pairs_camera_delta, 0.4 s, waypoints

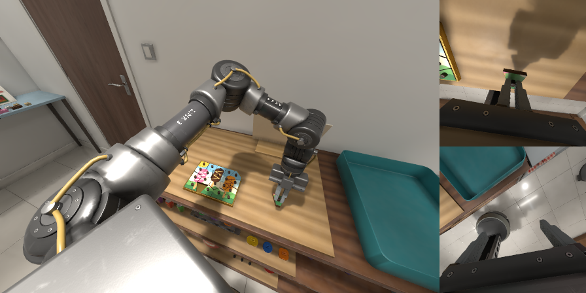R 565 242 94, 0 77 64, 76 41 -50, 110. L 219 188 536, -10 89 45, 89 29 -35, 10. Base. Head 41 39. Camera 567, 0 -77 -64

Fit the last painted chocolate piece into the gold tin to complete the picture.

R: position x=+0 y=+0 z=+0 | L: position x=-161 y=-28 z=+34 rotation rx=-0.1 ry=-1.4 rz=-0.6 grip=-3 | base forward=+0 left=+0 turn_left=+0.0
